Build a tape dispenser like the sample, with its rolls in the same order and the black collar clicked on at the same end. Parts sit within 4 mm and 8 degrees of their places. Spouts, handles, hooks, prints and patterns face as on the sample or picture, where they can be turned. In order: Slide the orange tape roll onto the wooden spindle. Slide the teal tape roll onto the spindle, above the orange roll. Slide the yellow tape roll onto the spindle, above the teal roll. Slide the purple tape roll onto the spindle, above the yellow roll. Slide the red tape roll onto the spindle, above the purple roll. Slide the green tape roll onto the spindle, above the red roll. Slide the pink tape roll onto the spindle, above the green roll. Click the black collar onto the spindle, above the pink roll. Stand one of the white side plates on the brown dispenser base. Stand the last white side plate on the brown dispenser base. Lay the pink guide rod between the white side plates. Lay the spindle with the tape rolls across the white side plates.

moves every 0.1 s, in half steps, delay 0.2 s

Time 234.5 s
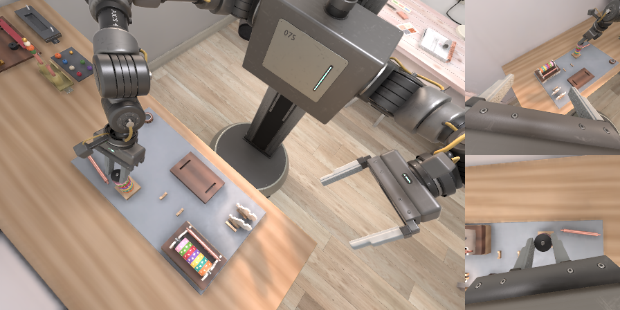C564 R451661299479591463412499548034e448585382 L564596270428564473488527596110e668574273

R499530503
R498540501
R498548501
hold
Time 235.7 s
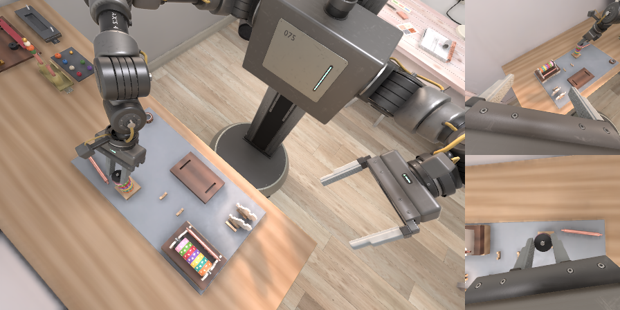C564 R451662299479590463412499548034e448586382 L564596270428564473488527596110e668574274

hold
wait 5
R499500503500500500513
hold
hold
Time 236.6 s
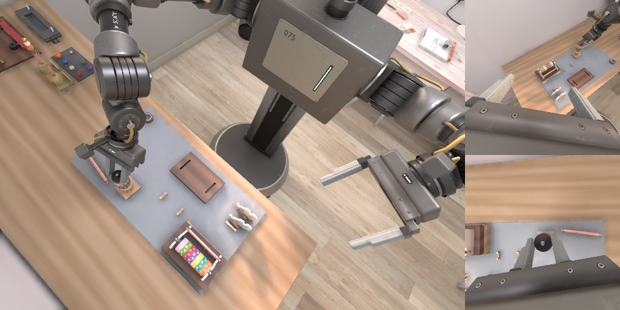C564 R451662299479590463412499548034e448585382 L564596270428564473488527596110e668574273

hold
hold
hold
R501488502
R504468507
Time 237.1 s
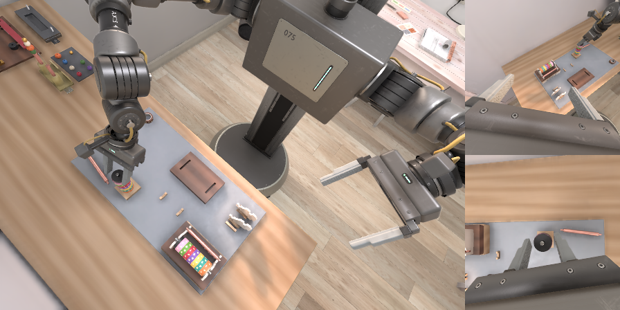C564 R451662300479590463412499548047e448585382 L564596270428564473488527596110e668574273

R523460513500492500500
R552470512500476500500
R583488505500462500500
R602506490497456499500
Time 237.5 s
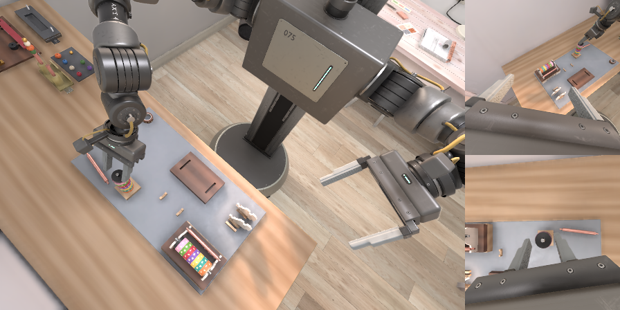C564 R453657301480590463411499547047e448582384 L564596270428564473488527596110e668574273

R615516477497454499500
R616520475499454498500
R616520475499456498500
R616520475499456498500
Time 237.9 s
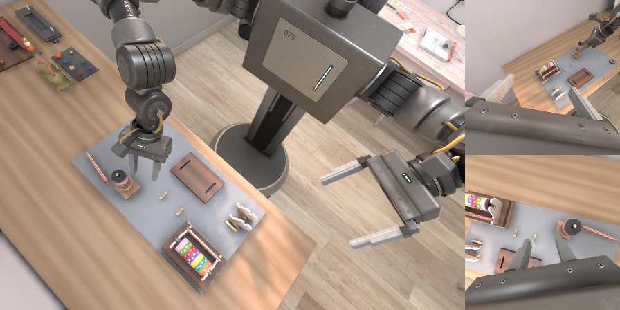C564 R476657299493590457401500514047e451583379 L564596270428564473488527596110e668574273

R615520476499456498500e535510451
R614520474497454499500
R614520474497454499500
R615522476499456498500
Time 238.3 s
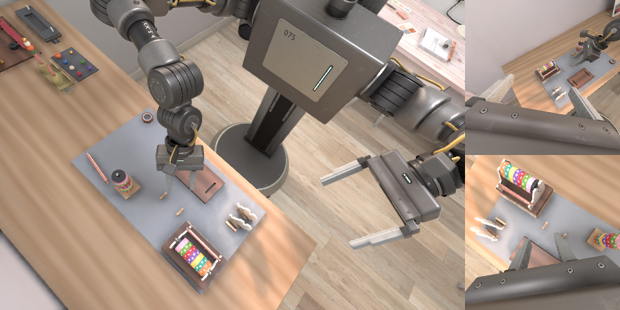C564 R497661294506590456401500486047e456585372 L564596270428564473488527596110e668574273

R614522478499456498500
R613524477497456499500
R611526478497454499500
R605526479497456499500
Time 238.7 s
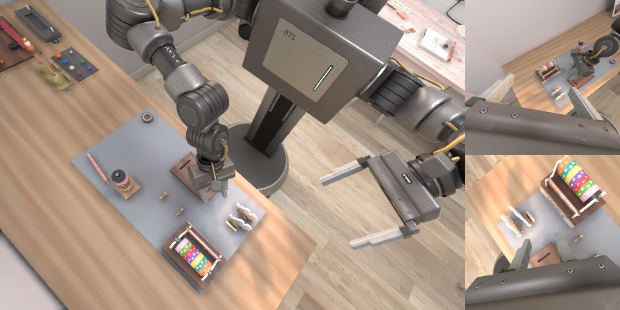C564 R524666289522589461413500451047e468590358 L564596270428564473488527596110e668574273

R590528485499460498500
R560526490499470498500
R531520494497482499500
R511510499
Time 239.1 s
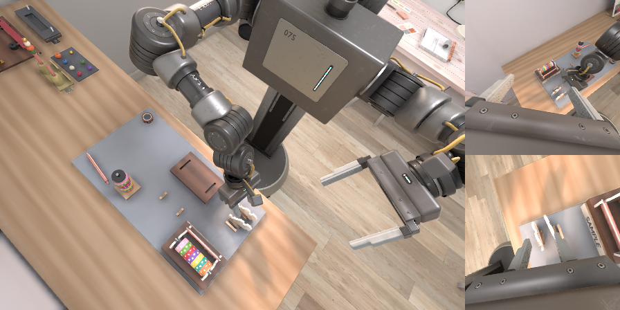C564 R543671285533589467429500429047e478594351 L564596270428564473488527596110e668574273

R501502502500498500500
hold
hold
R502522499500500500482
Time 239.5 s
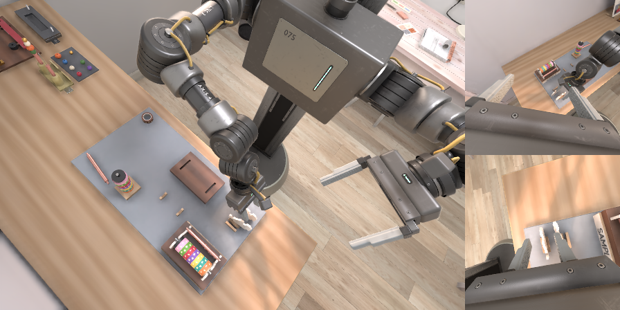C564 R547674284536588470435500424047e480596349 L564596270428564473488527596110e668574273

R503542501e504520495
R501550502e506526494
R498542501e503526496
R498526501
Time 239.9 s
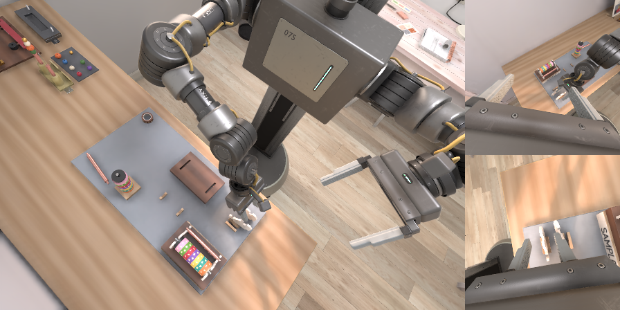C564 R547678284536588470435500424041e481598348 L564596270428564473488527596110e668574273

hold
hold
R500500500
hold
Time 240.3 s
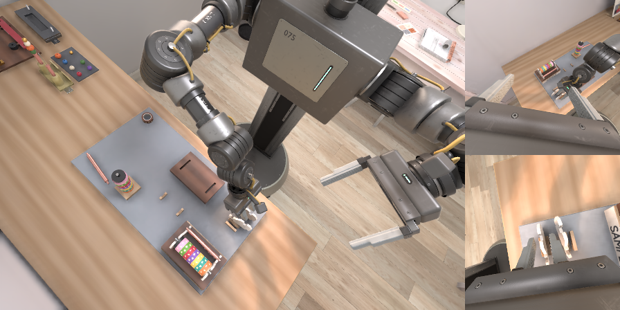C564 R547684284536588470436500424029e481602348 L564596270428564473488527596110e668574273

hold
hold
R500498500500500500472
hold
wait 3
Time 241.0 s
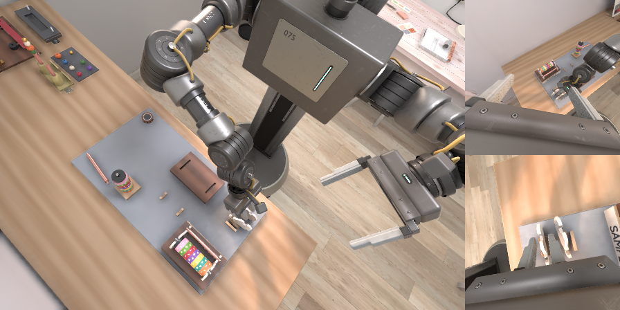C564 R547684284536588470435500424010e481602348 L564596270428564473488527596110e668574273

hold
R500486500500502500500
R500464500500506500500
R497434499500516500500
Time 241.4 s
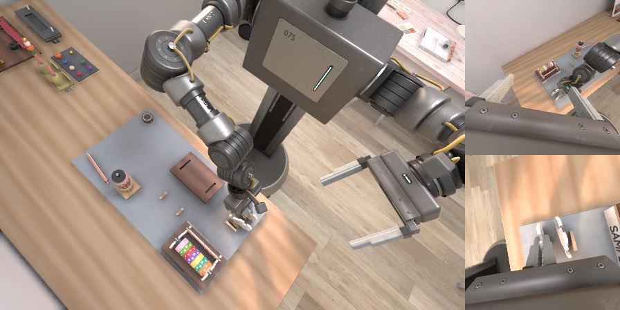C564 R547683284536588470435500424005e481601348 L564596270428564473488527596110e668574273

R497410499500528500500
R494392501500540500500
R489388504500546500500
R472402515500552500500
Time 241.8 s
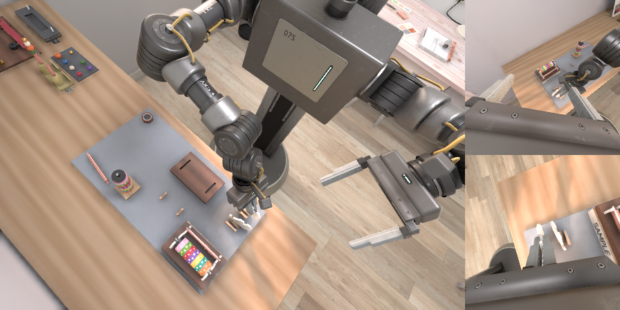C564 R546666284529588463422500438005e481590350 L564596270428564473488527596110e668574273

R448428533500558500500
R423456551500560500500
R409484564500558500500
R403508569502554499500e456480540
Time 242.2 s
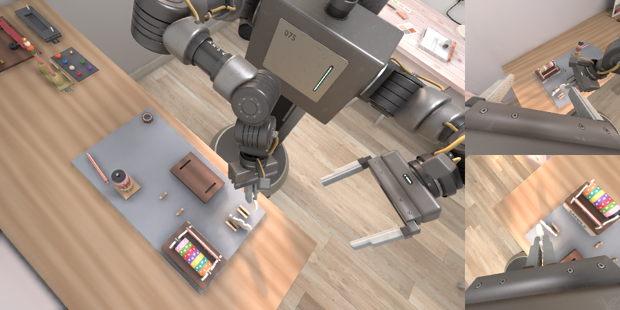C564 R536650290512588455404500473005e478577355 L565596270428564473488526596110e668574273

R402522570502550499500
R406532570500546500500e462484539
R408540569501546502500e471480534
R410548568503548501500e481478528
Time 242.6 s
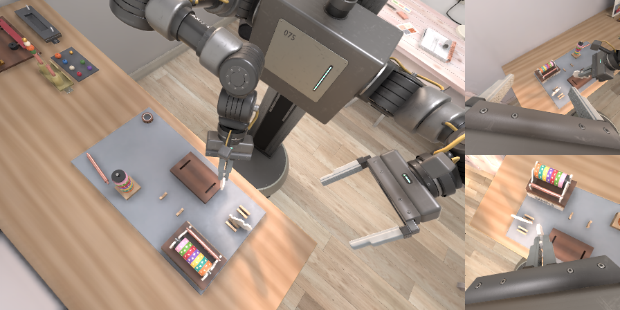C564 R516653304496588453400500510005e468574364 L564596270428564473488527596110e668574273

R413558566502552499500e489490517
R424568558502552499500e493514499
R439580547502550499500e509522479
R459578534500542500500e525522466
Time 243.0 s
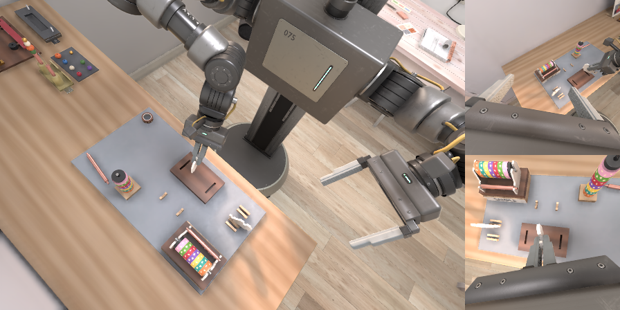C564 R500663316481588457408500540005e465572368 L564596270428564473488527596110e668574274

R480562518501530502500e526524465
R495540507501518502500e519526472
R501518502500508500500e508512486
hold
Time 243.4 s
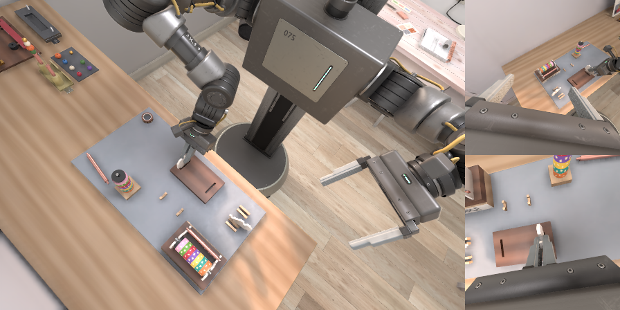C564 R493678322470588464423500564005e469578361 L564596270428564473488526596110e668574273

hold
hold
hold
hold
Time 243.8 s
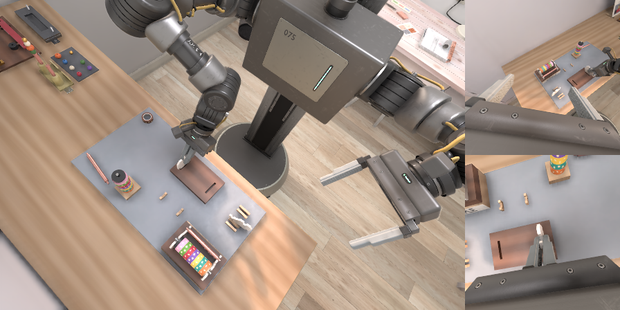C564 R493678322470588464424500565005e469578361 L564596270428564473488527596110e668574273

R499498498
hold
hold
hold
R501504502
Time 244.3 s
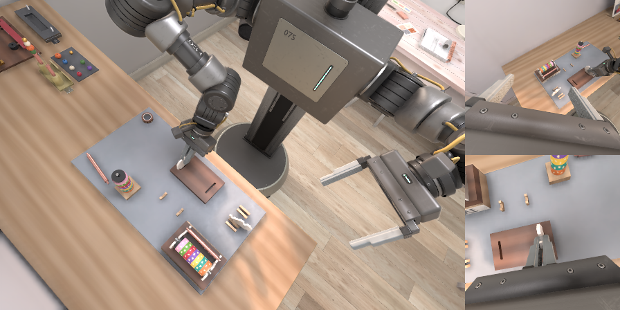C564 R493678322470588464424500564005e469578361 L564596270428564473488527596110e668574273

R501510502
R498512501
R498510501
R500510500
R500514500
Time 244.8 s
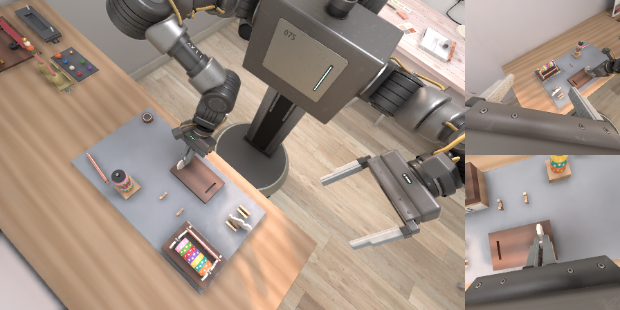C564 R493680322470588464424500565005e469580361 L564596270428564473488527596110e668574273

R500520500
R500524500
R500528500
R498534501
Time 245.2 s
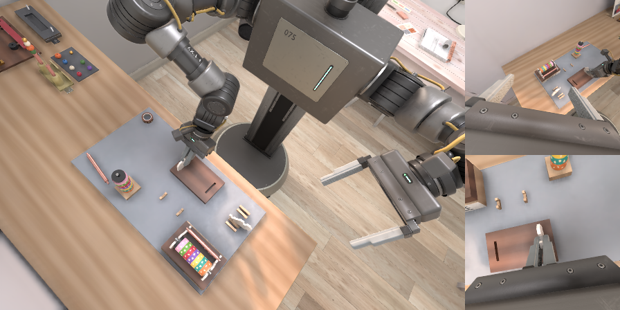C564 R493682322470588464424500564005e469582360 L565596270428564473488527596110e668574273

R498542501
R498548501
hold
hold
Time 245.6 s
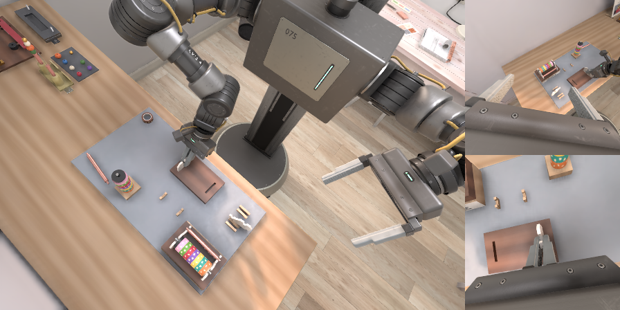C564 R493683322469588463424500564005e469584359 L565596271428564473488527596110e668574273

R495504496502500499500 L492504493
hold
hold
hold
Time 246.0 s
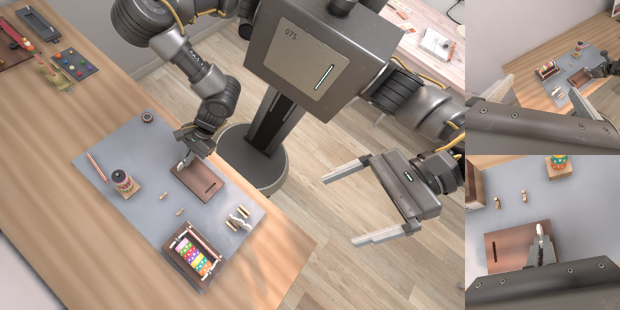C564 R493683322468587463423499564005e470583359 L565597270428564473488527596110e668574273

hold
R498510501503500496500
R498514501504500495500
R498520501504500495500
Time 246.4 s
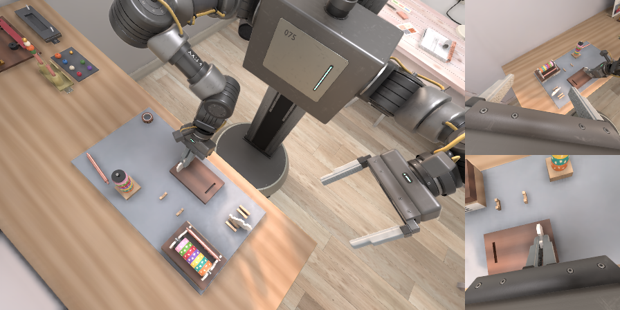C564 R493683322468587462423500564005e469584359 L564596270428564473488527596110e668574273

R498526501
R498530501
hold
R498524501
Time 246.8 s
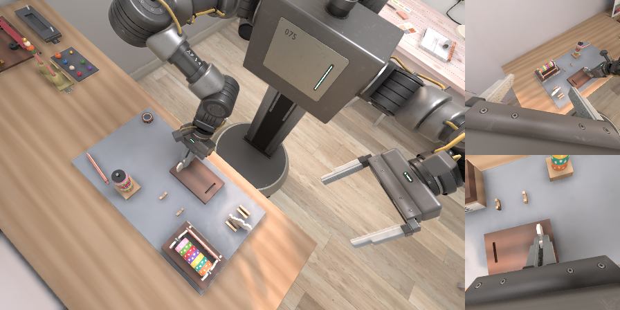C564 R493683322468587462423500564005e469584359 L565596271428564473488527596110e668574273

R498518501
R498516501
hold
hold
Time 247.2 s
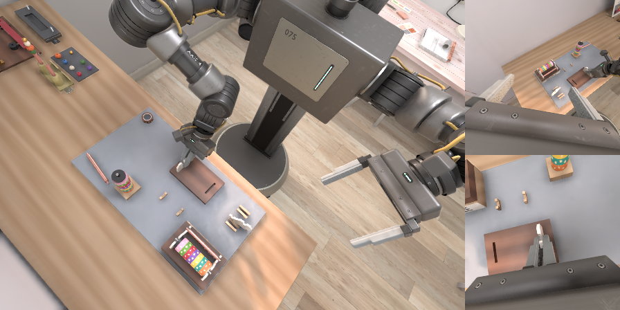C564 R493683322468587462423500564005e469584359 L565597270428564473488527596110e668574273

R498514501504500495525
R498512501
R498510501
R500502500
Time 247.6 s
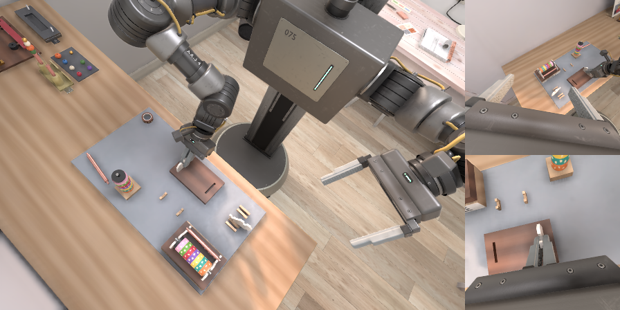C564 R492683322469587462423501564005e468584360 L565596270428564473488527596110e668574273

R504476503
R506456506502498499500
R505440504502486499500
R508436498503470501500
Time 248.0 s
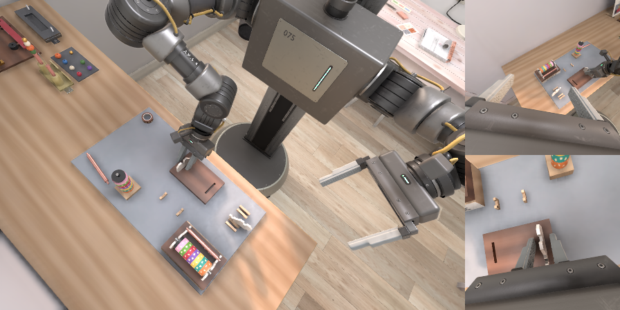C564 R492683322470588464423501564030e468583360 L564597270428564473488526596110e668574273

R522448479501456502500e478464535
R540464460503446501500e485484522
R552480446503442501500e490504508
R562490438502442499500e497516495
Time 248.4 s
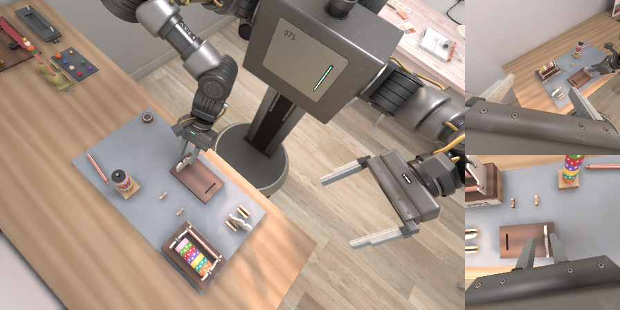C564 R496670319479589459410500544030e464574368 L564596270428564473488527596110e668574273

R565498437502442499500
R566502437503442501500
R569504435501442502500
R571504434500442500500
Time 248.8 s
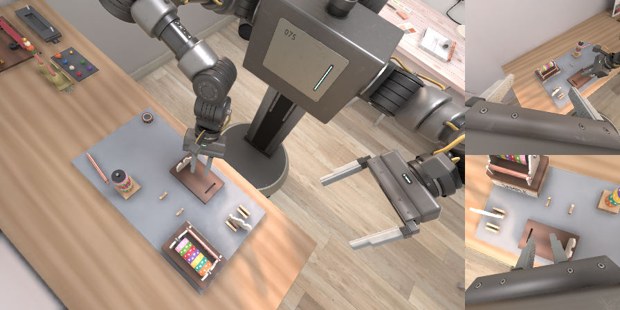C564 R509668307498590456400499503030e465578365 L564597270428564473488527596110e668574273

R571506434502442499500
R569508435503442501500e542516461
R567508436501442502500e552514458
R565510439500442500500e558516457
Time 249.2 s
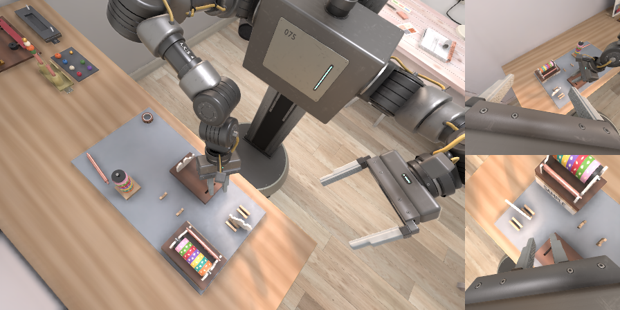C564 R524669293516591461407499462030e472582357 L564597270428564473488527596110e668574273

R562512443502444499500
R556514449502446499500
R540516464500458500500
R523518480500470500500
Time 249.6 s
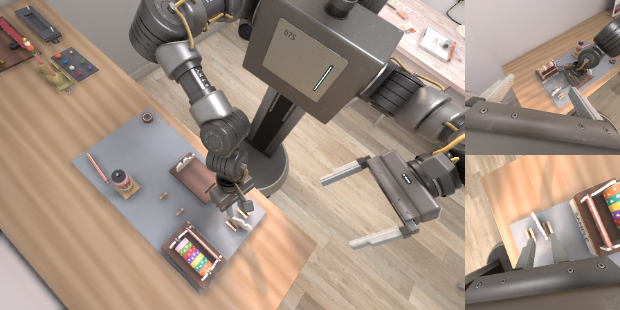C564 R536671281528591470427500432030e481585350 L564597270428564473488527596110e668574273

R510512492500484500500
hold
hold
R500500500
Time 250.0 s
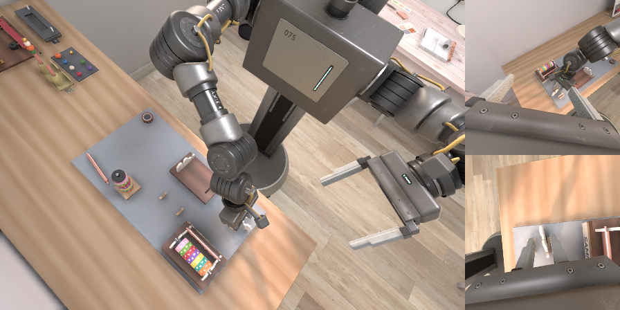C564 R542674276535591478445501416030e490588345 L564597270428564473488527596110e668574273

R500504500
R502522499
R503542501500498500500
R503550501
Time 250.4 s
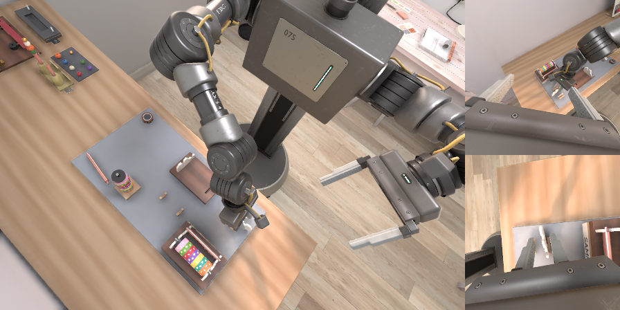C564 R542674276535591478445501416030e490589345 L564597270428564473488527596110e668574273

R503542501
R501526502
hold
hold
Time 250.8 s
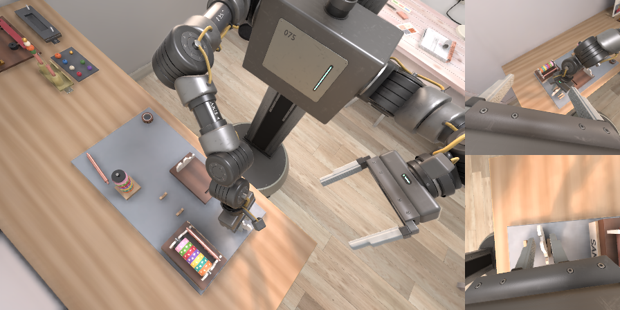C564 R542684276535591478446501416030e491595344 L564597270428564473488526596110e668574273

hold
R500498500500500500470
hold
R500500500
hold
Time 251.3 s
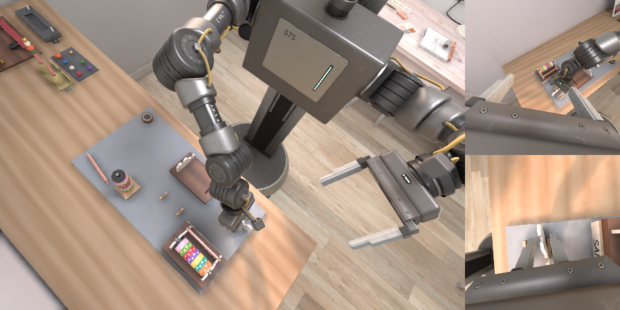C564 R542684276535591478446501416030e491595344 L564597270428564473488527596110e668574273

hold
hold
R500496500500502500500
R500480500500508500500
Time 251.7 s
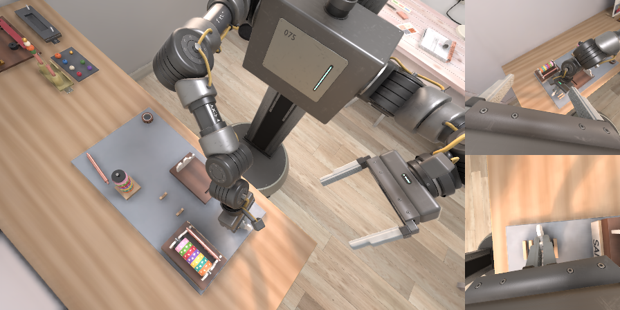C564 R542684276535591478446501416005e491595344 L564597270428564473488527596110e668574273

R496462500500516500500
R488462507500532500500
R481470515500548500500
R472482524500558500500
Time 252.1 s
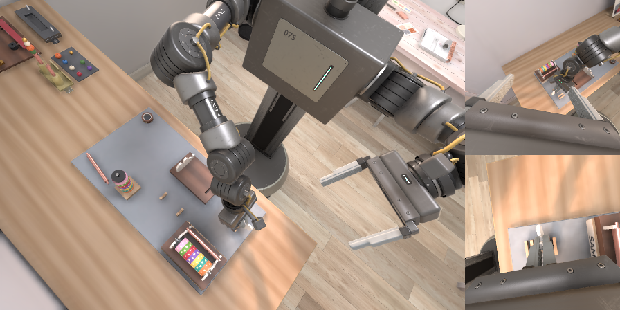C564 R542679276533591475439501421005e490593344 L564597270428564473488526596110e668574273

R465488533500560500500
R463494536500558500500
R461496537500558500500
R459498538500560500500e489488509
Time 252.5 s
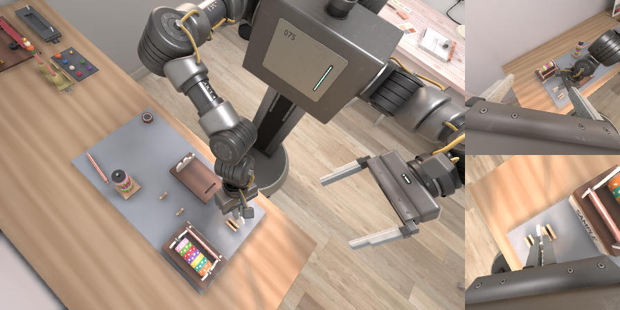C564 R535676283518591463410500456005e481589349 L564597270428564473488527596110e668574273

R460498540502560499500e495482507
R460500540502560499500
R460500540500560500500
R460500540500558500500
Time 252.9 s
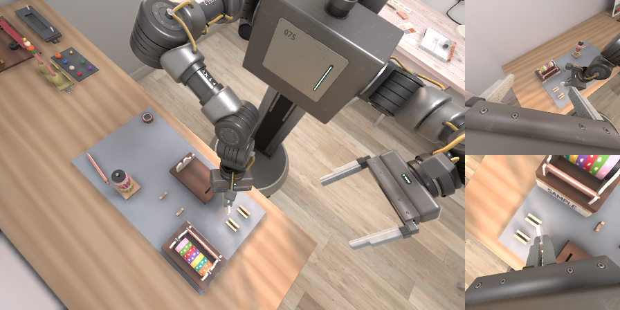C564 R526675291502591459400501498005e479587351 L564597270428564473488526596110e668574273

R461504542502560499500
R465508540502560499500e522490490
R469510535501558502500e536474487
R478512526501548502500e535484485
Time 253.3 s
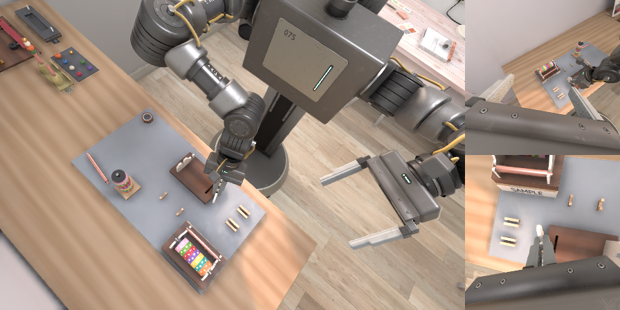C564 R518676299485591462408501540005e481585351 L564597270428564473488527596110e668574273

R485514515500538500500e527496487
R492512507502522499500e514504492
hold
hold
